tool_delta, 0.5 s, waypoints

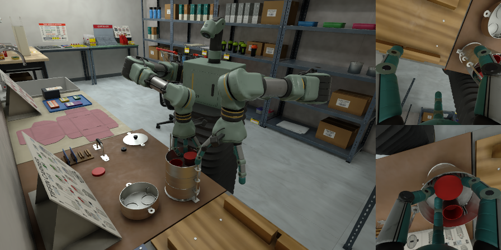R 8 492 759, 7 100 2, -7 2 -100, 43, tips 0 -17 147, 51 29 147, -12 7 147. L 128 389 553, 0 100 0, -100 0 8, 142, tips 0 82 146, 71 -41 147, -71 -41 146. Base. Camera 1499, 2 43 90, 100 -4 0

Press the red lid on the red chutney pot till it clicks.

R500500500500500500514t500492500i507504499m495503500 L500500500i499501500m501500500 B500500500
